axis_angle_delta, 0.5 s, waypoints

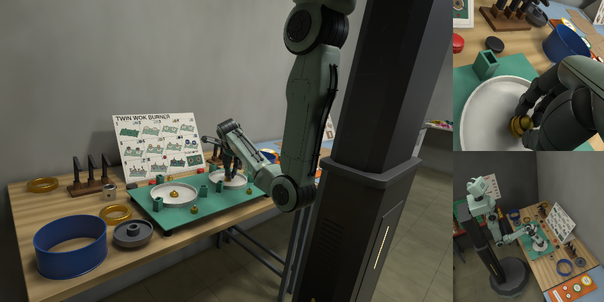R 457 -135 67, 1 -1 -100, 47 -88 1, 10, tips 9 41 146, 33 70 149, 5 69 148, -14 52 67. Base. Camera -289 588 503, 70 -65 -30, -65 -75 10

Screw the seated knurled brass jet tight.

position: 0.0 -0.1 0.1; rotation: 0.02 0.16 -0.99 5.3; gripper: 0.0; thumb: 2.4 3.9 -1.8; index: -0.6 -2.1 -0.9; middle: 0.2 -1.6 -0.7; ring: 0.0 0.0 0.0
base: 0.0 0.0 0.0
